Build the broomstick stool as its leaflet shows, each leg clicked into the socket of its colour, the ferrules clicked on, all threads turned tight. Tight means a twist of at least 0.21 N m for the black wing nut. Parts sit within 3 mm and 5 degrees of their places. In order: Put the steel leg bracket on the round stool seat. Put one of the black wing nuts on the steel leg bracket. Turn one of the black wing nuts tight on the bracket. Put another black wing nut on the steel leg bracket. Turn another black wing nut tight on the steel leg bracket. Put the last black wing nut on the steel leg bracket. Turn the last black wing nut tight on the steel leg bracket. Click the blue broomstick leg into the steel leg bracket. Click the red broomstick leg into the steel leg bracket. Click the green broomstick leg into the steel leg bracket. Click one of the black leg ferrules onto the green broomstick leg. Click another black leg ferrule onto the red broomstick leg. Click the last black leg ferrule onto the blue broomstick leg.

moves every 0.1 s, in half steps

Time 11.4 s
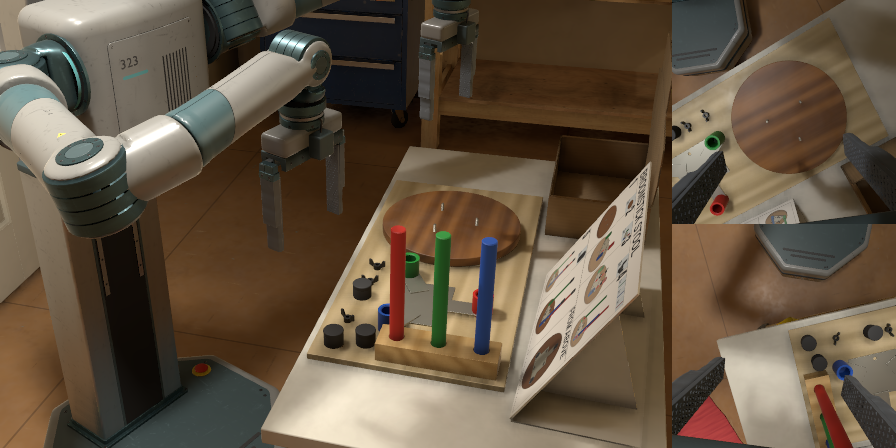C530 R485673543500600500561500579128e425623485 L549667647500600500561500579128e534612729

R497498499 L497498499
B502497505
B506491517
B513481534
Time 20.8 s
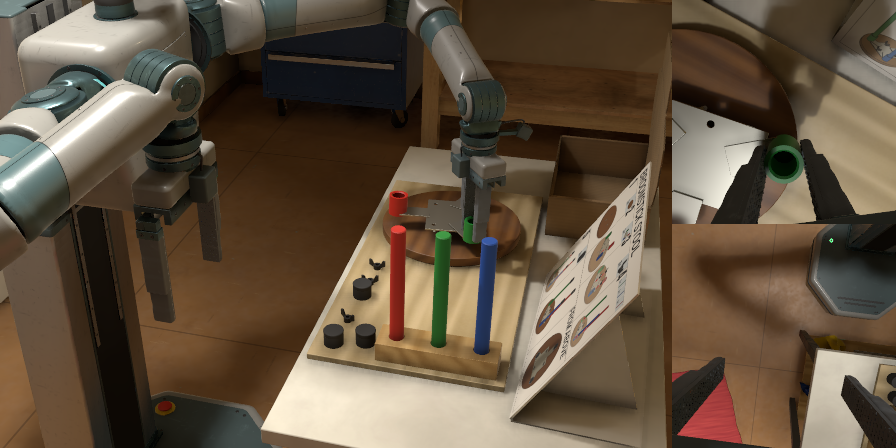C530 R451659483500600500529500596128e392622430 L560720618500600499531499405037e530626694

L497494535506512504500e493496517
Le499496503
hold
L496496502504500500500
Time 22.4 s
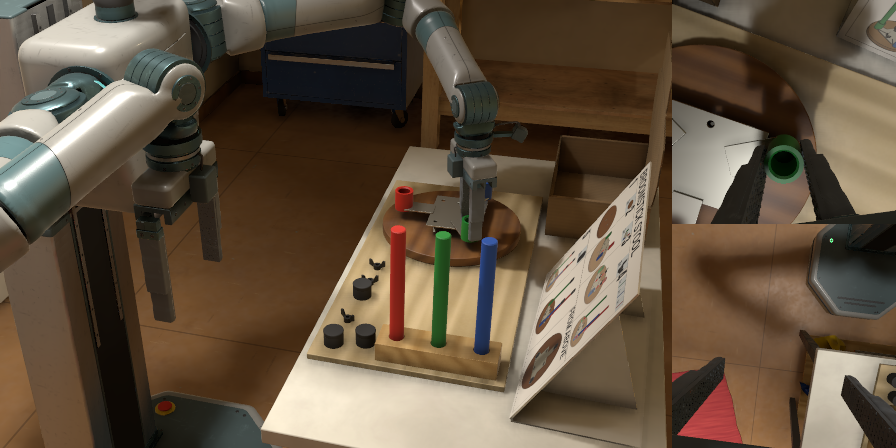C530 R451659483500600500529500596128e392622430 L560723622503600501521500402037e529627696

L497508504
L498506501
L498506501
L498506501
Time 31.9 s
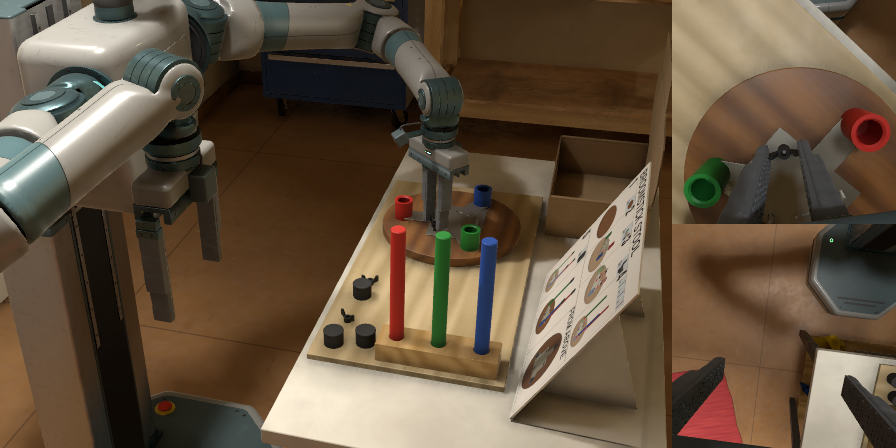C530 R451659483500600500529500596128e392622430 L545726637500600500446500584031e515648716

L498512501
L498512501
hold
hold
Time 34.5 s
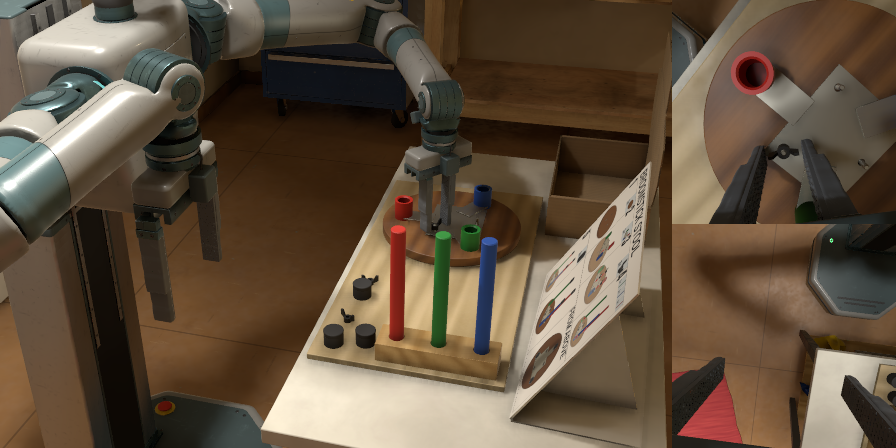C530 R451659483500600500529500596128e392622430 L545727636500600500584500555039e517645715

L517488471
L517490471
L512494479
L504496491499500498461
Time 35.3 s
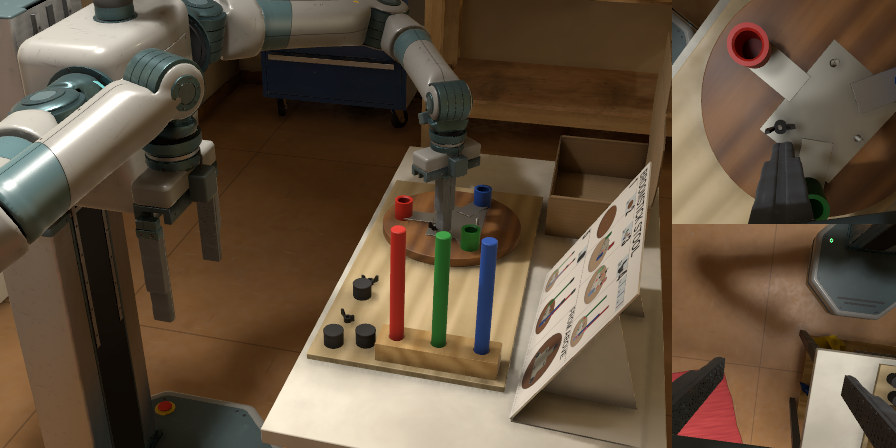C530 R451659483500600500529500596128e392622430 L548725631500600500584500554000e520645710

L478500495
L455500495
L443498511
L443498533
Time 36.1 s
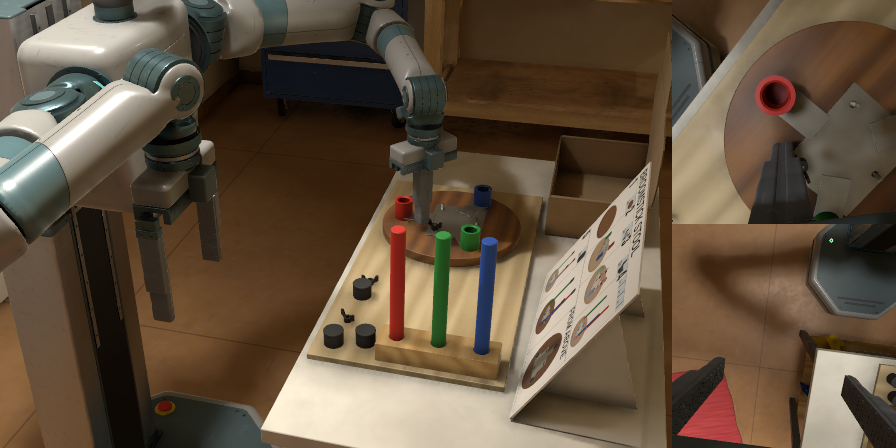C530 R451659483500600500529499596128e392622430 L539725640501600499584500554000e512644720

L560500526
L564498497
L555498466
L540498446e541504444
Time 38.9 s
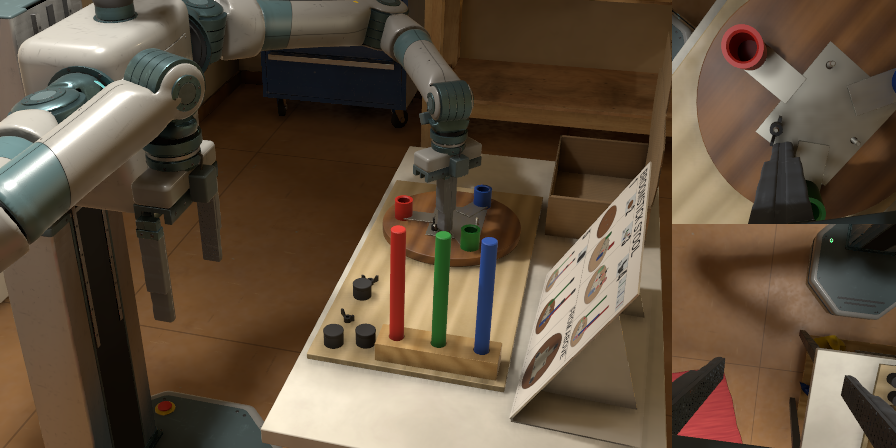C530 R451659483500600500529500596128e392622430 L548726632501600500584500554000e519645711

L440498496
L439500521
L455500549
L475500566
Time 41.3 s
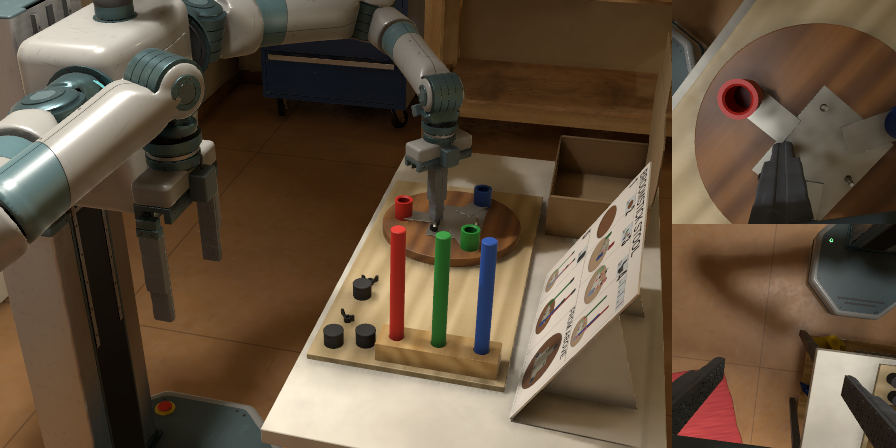C530 R451659483500600500529500596128e392622430 L546726643500600500584500554000e513643720

L504478494
L493476490500500500540
L488480481500500500540
L485488474500500500526
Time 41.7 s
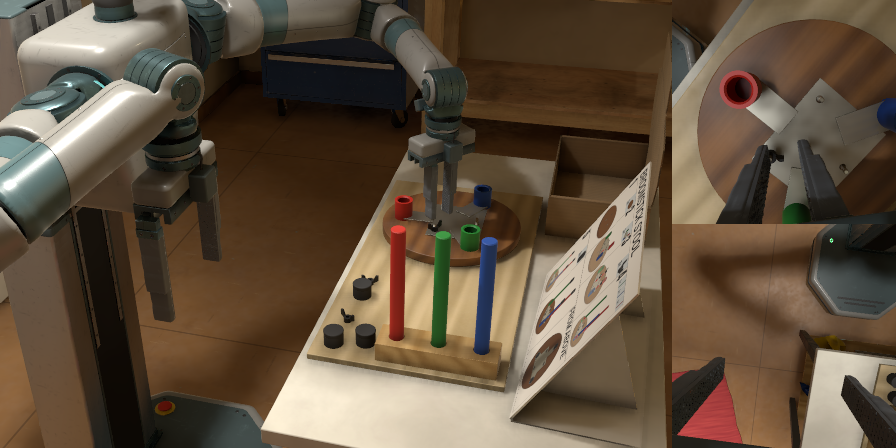C530 R451659483500600500529500596128e392622430 L546722641500600500584500554040e514642719

L487494473
L488496479
L492498488
hold
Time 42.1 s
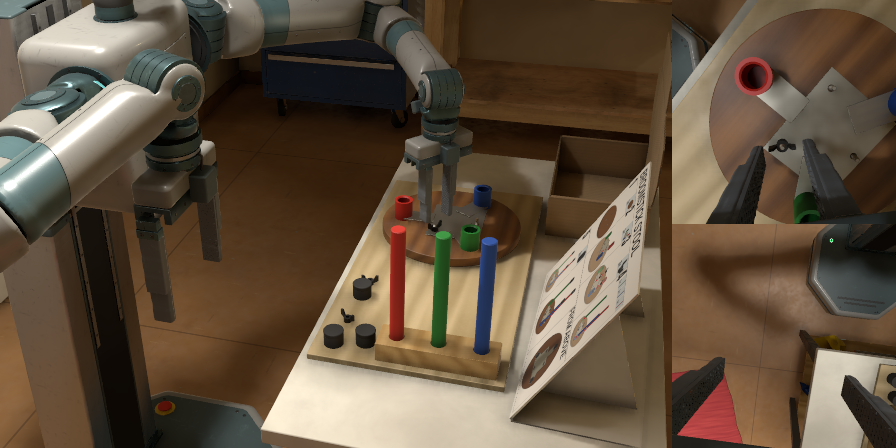C530 R451659483500600500529500596128e392622430 L545722637500600500584500554042e516643716

hold
L498498501
hold
L498500501
L498510501500506500500
L498522501500512500500
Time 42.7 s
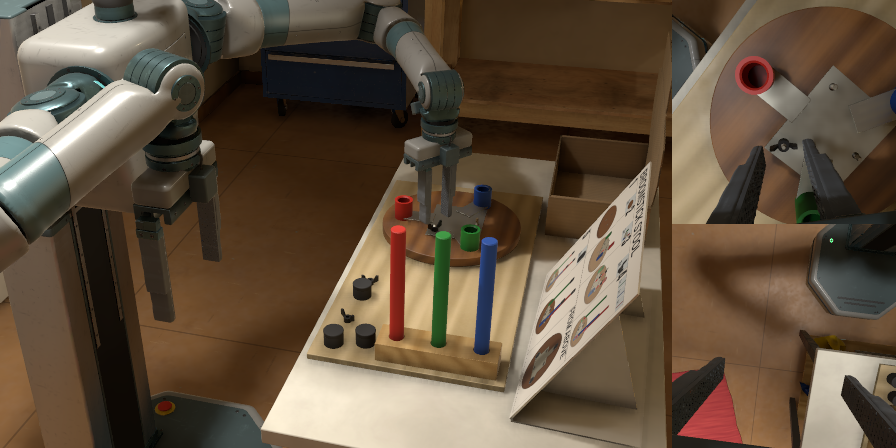C530 R451659483500600500529500596128e392622430 L545723637500600500585500552042e516643716

L498530501500512500500
L498530501
L499520503
hold
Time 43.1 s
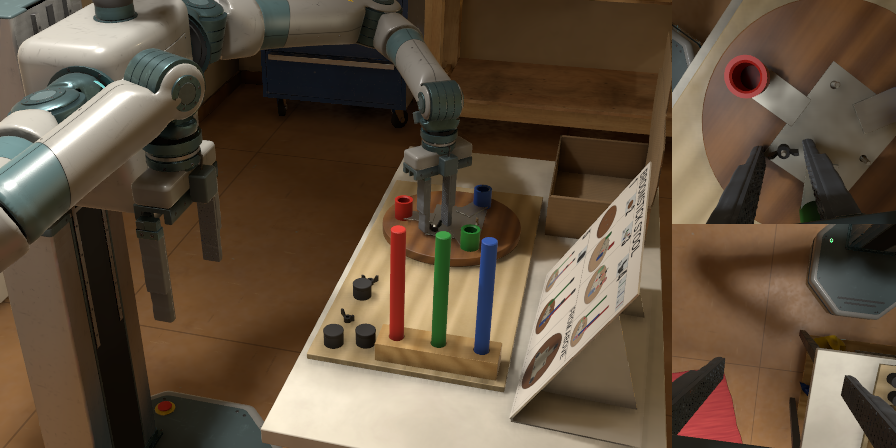C530 R451659483500600500529500596128e392622430 L545727637500600500587500548042e516645715

hold
hold
L498498501500500500460
L498498501500500500460
L498498501500500500460
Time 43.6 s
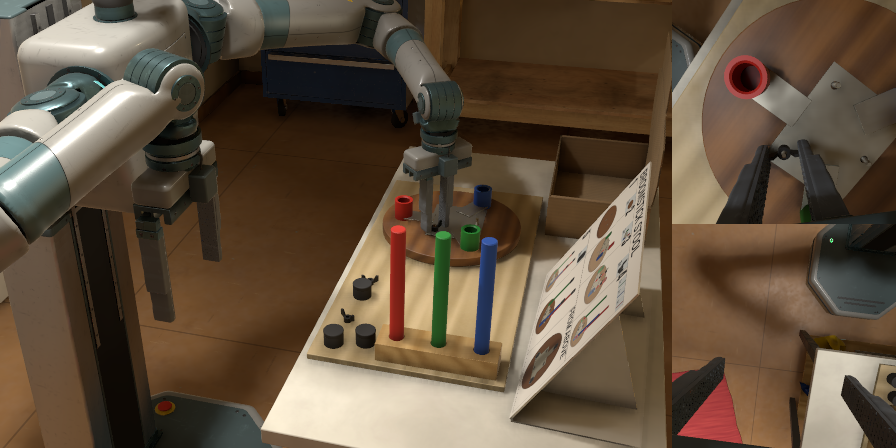C530 R451659483500600500529500596128e392622430 L544727637500600500587500548031e516645716

hold
L498498501500520500500
L498498501500556500500
L498498501500590500500e506486495
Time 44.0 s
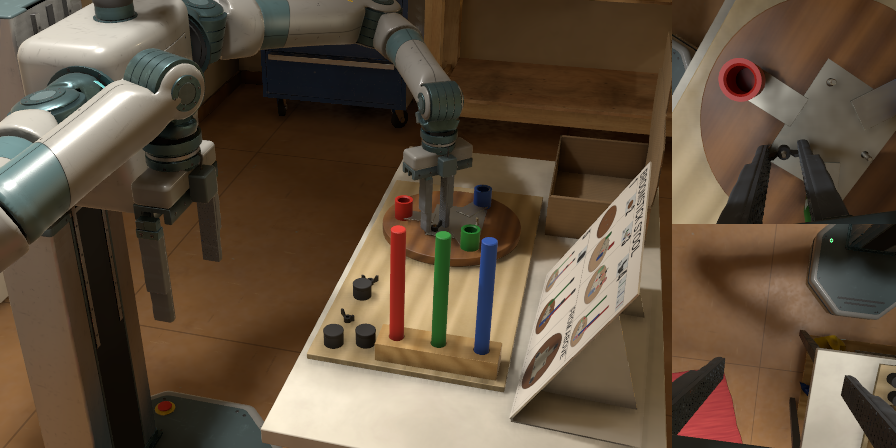C530 R451659483500600500529500596128e392622430 L544727637500600500593500538031e516645716

L498498501500608500500
L498498501500612500500
L498498501500612500500
L498498501500612500500
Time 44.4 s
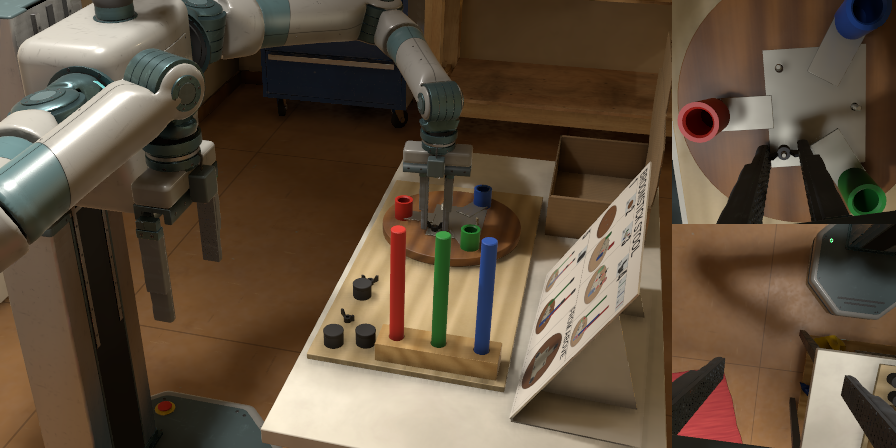C530 R451659483500600500529500596128e392622430 L544728637500600500596500473031e517643715

L498498501500612500500
L498498501500600500500e504490498
L498498501500580500500
L498498501500560500500
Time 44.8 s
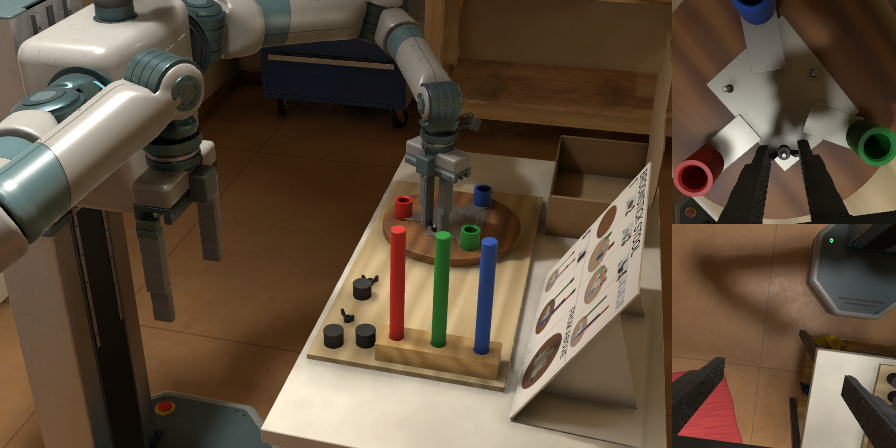C530 R451659483500600500529500596128e392622430 L544728637500600500564500423031e517642715

L498498501500550500500
L498498501500546500500
L498498501500546500500
L498498501500548500500
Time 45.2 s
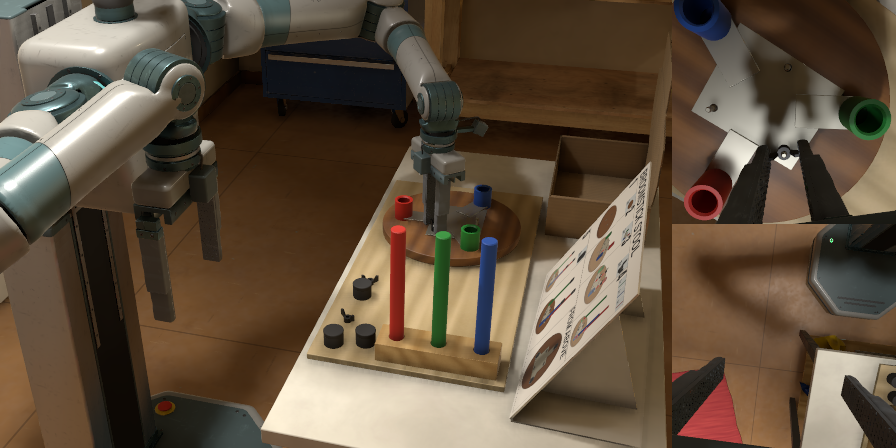C530 R451659483500600500529500596128e392622430 L544728637500600500539500408031e517641715

L498498501500548500500
L498498501500540500500
hold
L498498501500512500500
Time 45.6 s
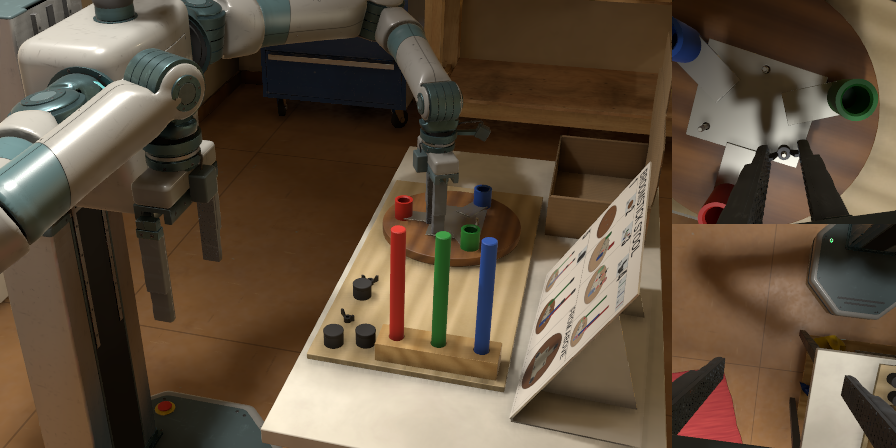C530 R451659483500600500529500596128e392622430 L544728637500600500518500402031e517641715

hold
hold
hold
L498498501500502500511
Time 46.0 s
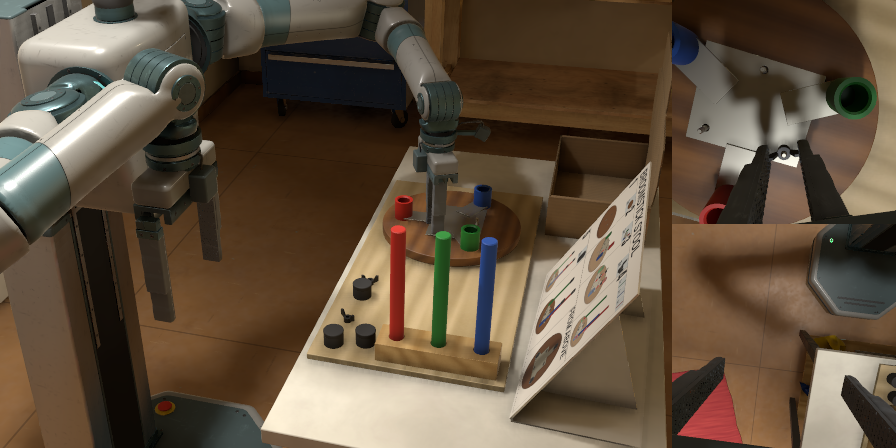C530 R451659483500600500529500596128e392622430 L544728637500600500516500401031e517641715

hold
L498498501500502500500
hold
L494490501
L482474500e498486505
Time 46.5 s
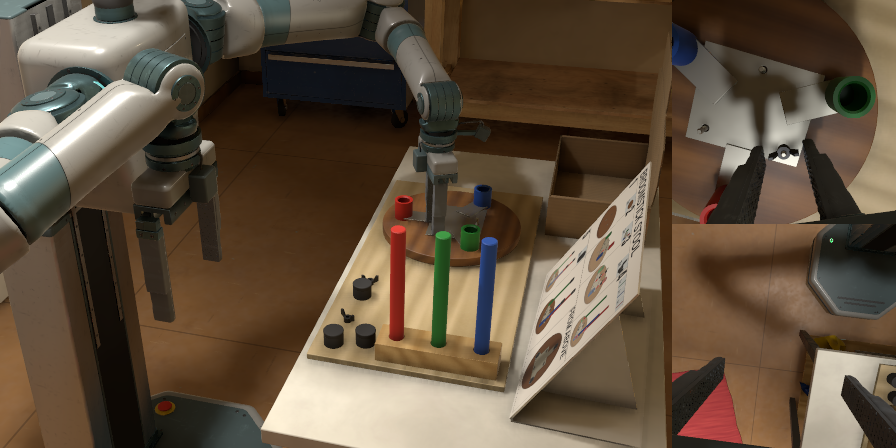C530 R451659483500600500529500596128e392622430 L544727637500600500515500401042e517641715

L453466495500486500500e497480508
L412474486500460500500
L394490466500434500500e503526492
L401502444500414500500e513560469
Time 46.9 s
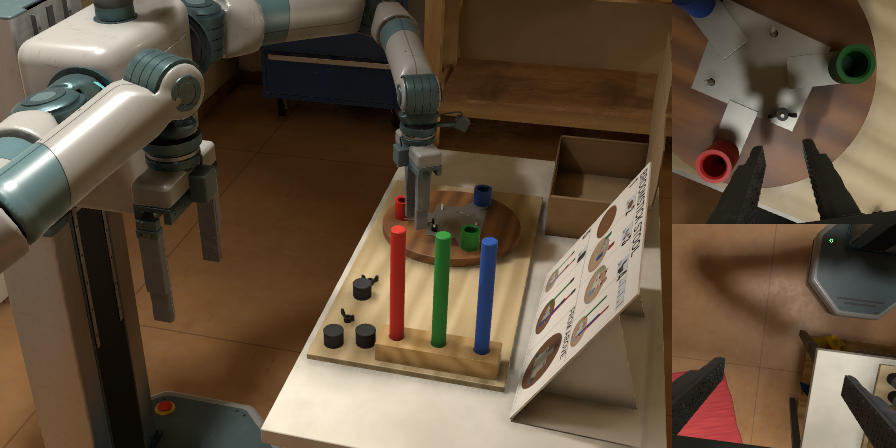C530 R451659483500600500529500596128e392622430 L532723634501600500534500406042e516640716

L418506425498402501500e527568442
L435508410498396501500
L444506401498394501500
L448506392500396500500
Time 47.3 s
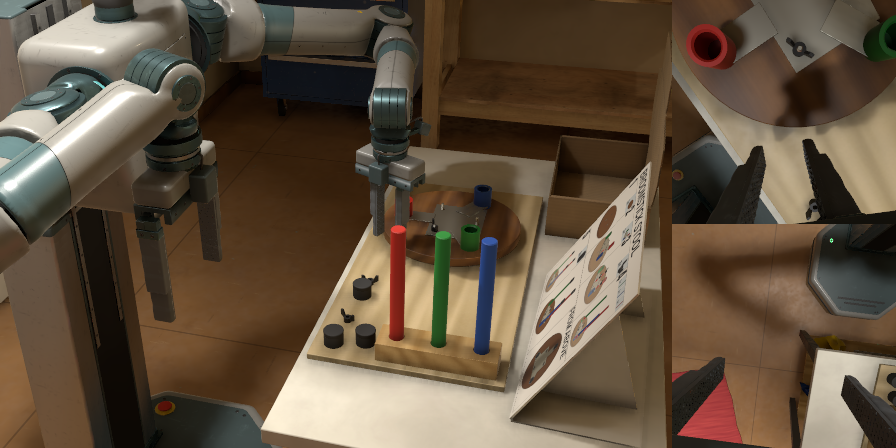C530 R451659483500600500529500596128e392622430 L520724619501600500581499442042e522651704

L447508388501402502500
L455506400500426500500
L463506422498454501500
L477502453
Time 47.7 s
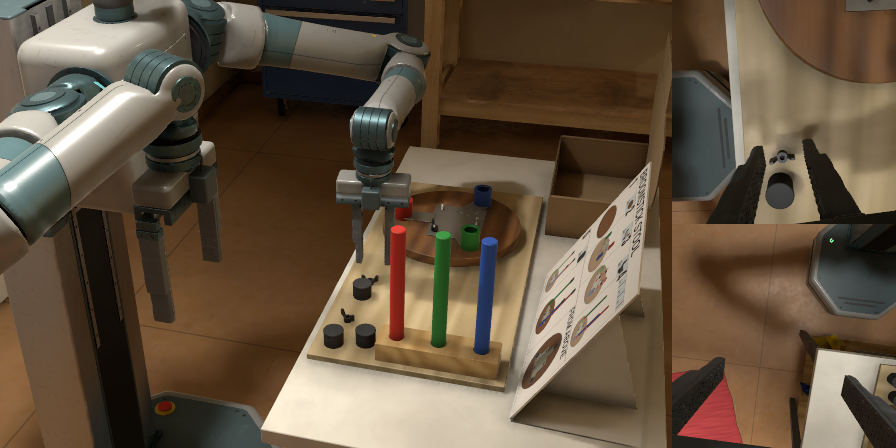C530 R451659483500600500529500596128e392622430 L512726601500600500599500486042e529659684

hold
hold
L499500503500500500500
hold
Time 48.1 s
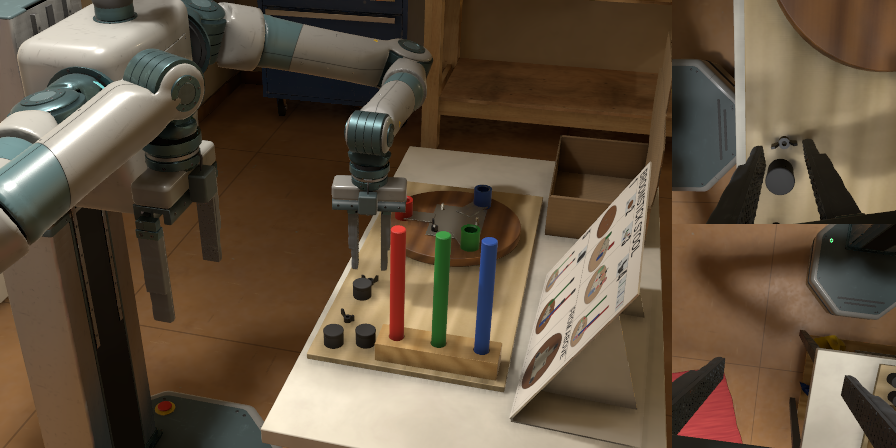C530 R451659483500600500529500596128e392622430 L511726599500600500599500489042e529660681

hold
L498514501
L499534503
L499544503500498500500
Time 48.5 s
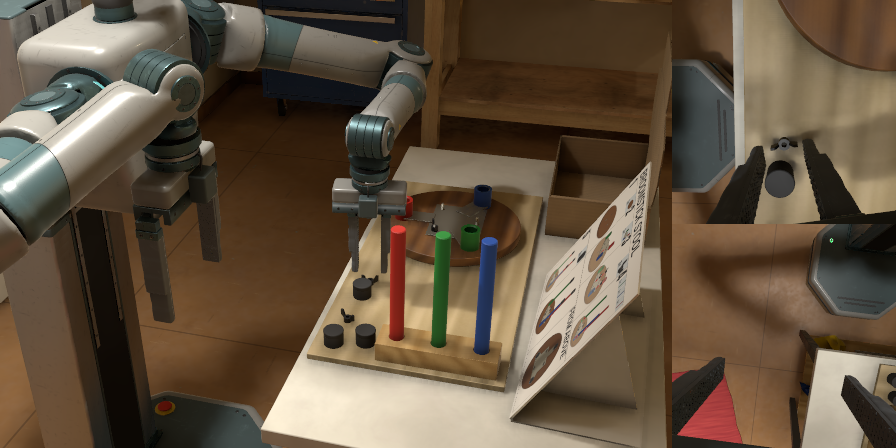C530 R451659483500600500529499596128e392622430 L511728598500600500599500489042e529661681

L499540503
L501526502
hold
hold
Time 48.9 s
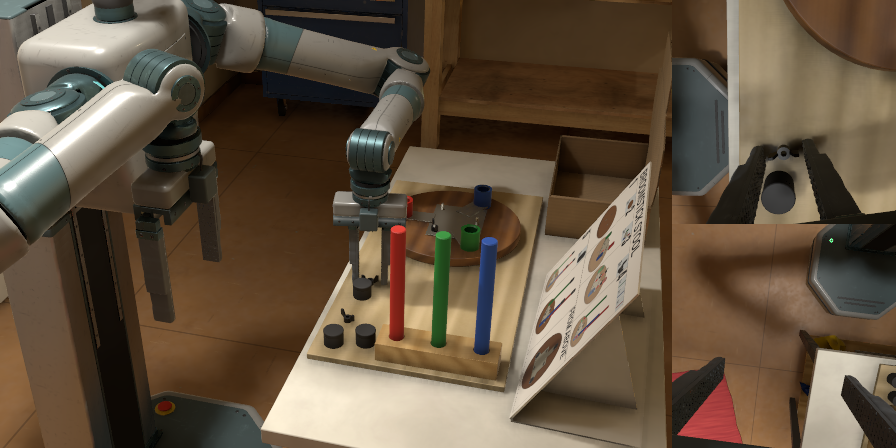C530 R451659483500600500529499596128e392622430 L511734599500600500599500490042e528664682

L498500501499500498460
L498498501500500500460
L498498501500500500461
L499498503
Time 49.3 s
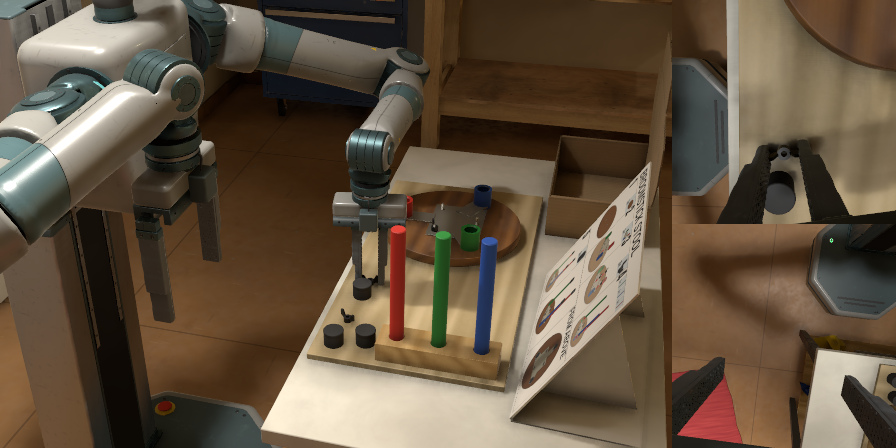C530 R451659483500600500529499596128e392622430 L511734599500600500599500490031e528665681

hold
hold
L499478503
L501454502500498500500
L509418509500482500500e515448508
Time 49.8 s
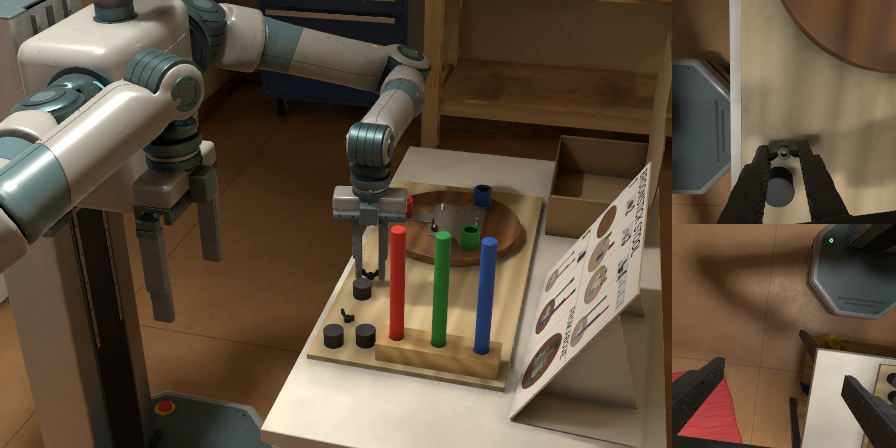C530 R451659483500600500529499596128e392622430 L511729599500600500600500491031e528663681

L521398519500462500500
L544404539500432500500
L564428553500406500500
L577460565500390500500
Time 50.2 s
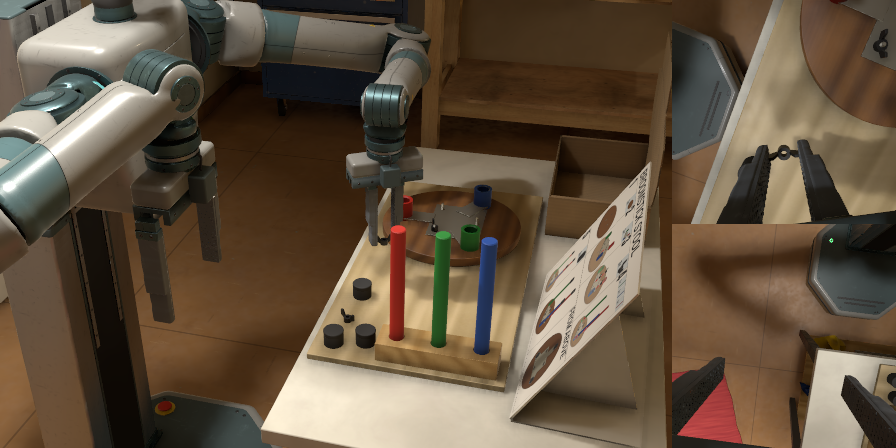C530 R451659483500600500529499596128e392622430 L519714605500600500594500533031e529653688

L580482567500386500500
L579496565500384500500
L579500565500384500500
L579500565499384498500
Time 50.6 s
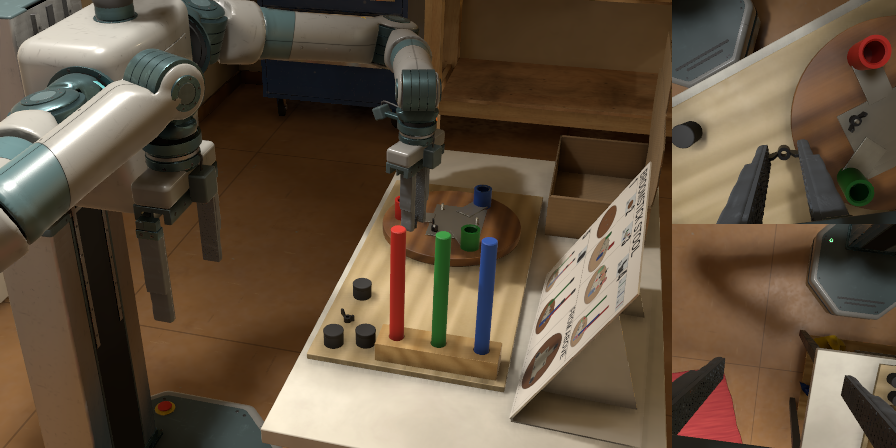C530 R451659483500600500529499596128e392622430 L534713617499600500550500586031e524652699

L579498565499384498500e477490547
L579498565501384497500
L579498565502384499500
L579498565500386500500
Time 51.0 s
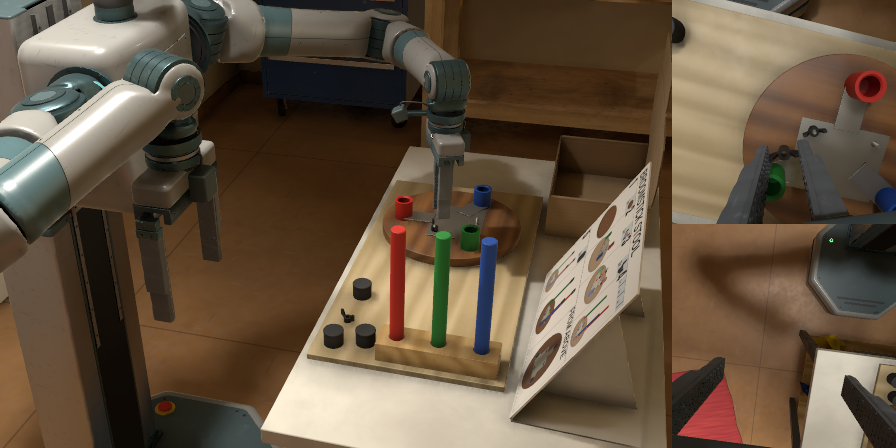C530 R451659483500600500529499596128e392622430 L548713628499600500482500598031e520651707

L583500568500388500500
L589508572501400497500
L588518574501416497500
L569530557501446497500
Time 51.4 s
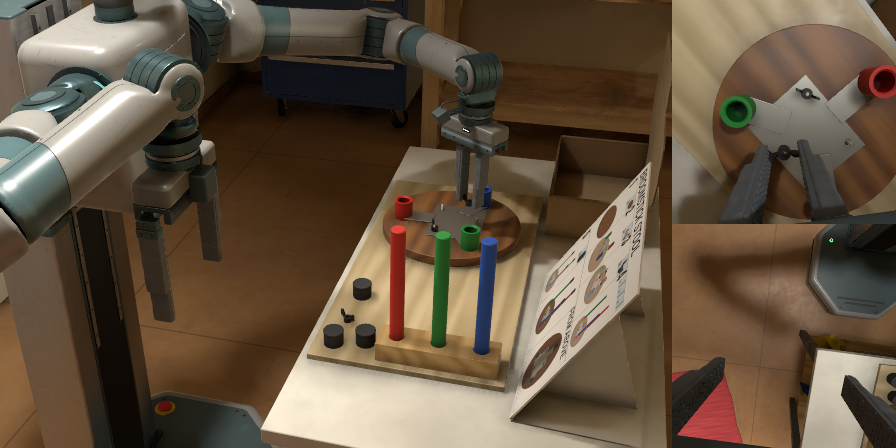C530 R451659483500600500529500596128e392622430 L563715640499600500430500572031e518651711

L546534538501472497500
L520526517501490497500
hold
hold
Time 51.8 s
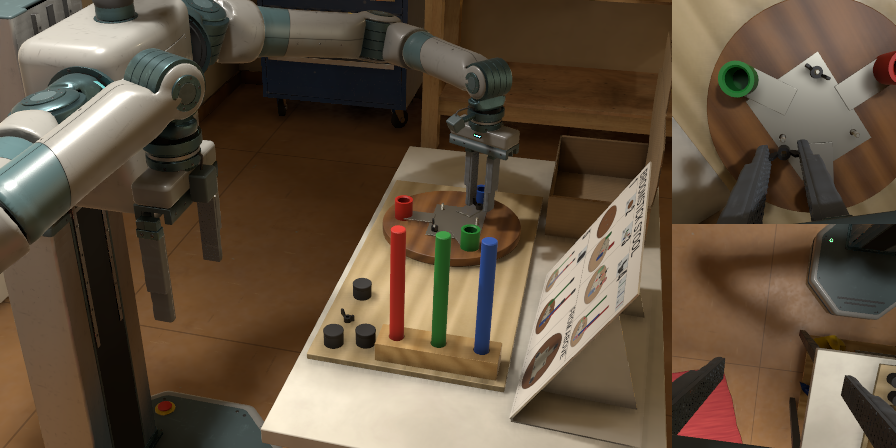C530 R451659483500600500529500596128e392622430 L567720644500600500425500566031e517653712

L498498501
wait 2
L497502499
L496506497
L496510496
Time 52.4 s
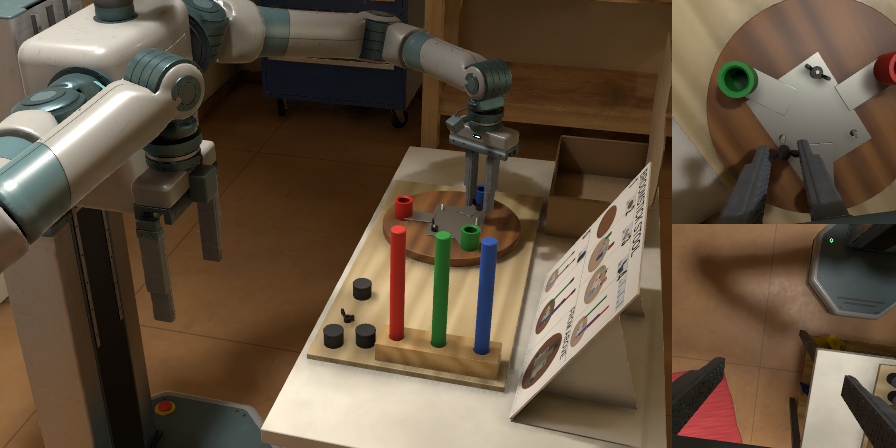C530 R451659483500600500529500596128e392622430 L567720643500600500425500566031e517653712

L496512496
L496512496
L496512496e503500496
L496510497
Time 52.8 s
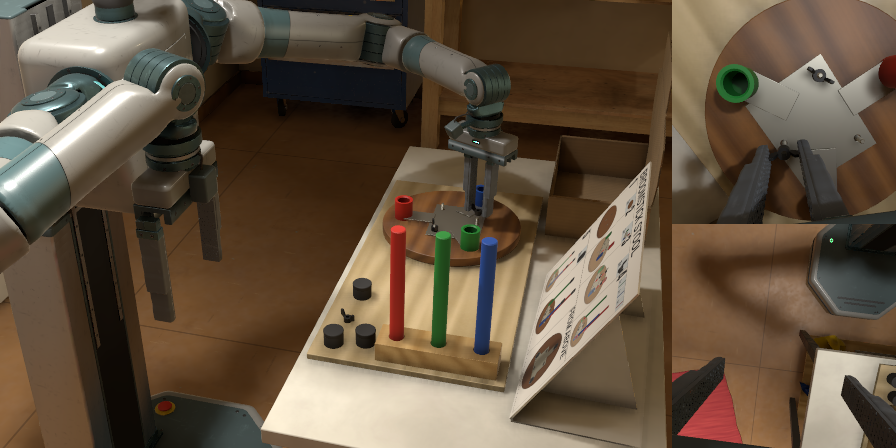C530 R451659483500600500529500596128e392622430 L567723642500600500425500566031e517654712

L497510499
L498510501
L498512501
L498510501
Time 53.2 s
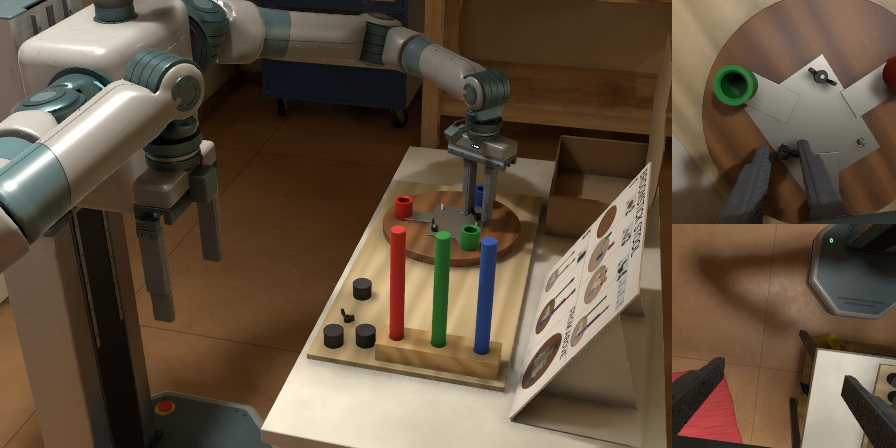C530 R451659483500600500529500596128e392622430 L566725642500600500425500566031e517655711

L498510501
L498514501
L498516501
L498512501
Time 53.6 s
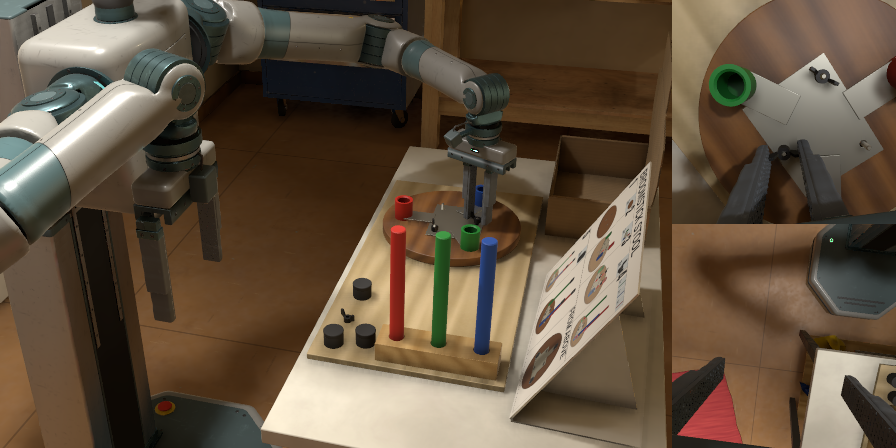C530 R451659483500600500529500596128e392622430 L566727642500600500425500566031e516655711

L498498501
hold
hold
hold
